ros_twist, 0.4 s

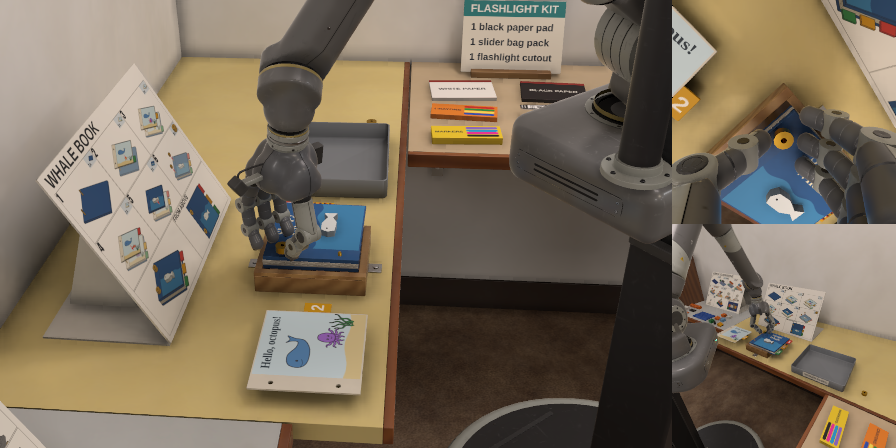R 346 440 80, 13 1 -99, 99 8 13, 26, tips 0 -26 176, 30 24 178, 0 24 178, -30 24 178. Base. Camera -636 1039 804, 69 -50 -52, -59 -81 -1

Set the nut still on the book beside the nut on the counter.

twist: {linear: {x: -0.002, y: 0.002, z: -0.010}, angular: {x: 0.00, y: -0.04, z: -0.46}}
gripper: {position: 0.016}
thumb: {thumb_x: 0.000, thumb_y: 0.013, thumb_z: 0.000}
index: {index_x: 0.000, index_y: -0.015, index_z: 0.000}
middle: {middle_x: 0.000, middle_y: -0.014, middle_z: 0.000}
ring: {ring_x: 0.000, ring_y: -0.014, ring_z: 0.002}
cmd_vel: {linear: {x: 0.000, y: 0.000}, angular: {z: 0.000}}
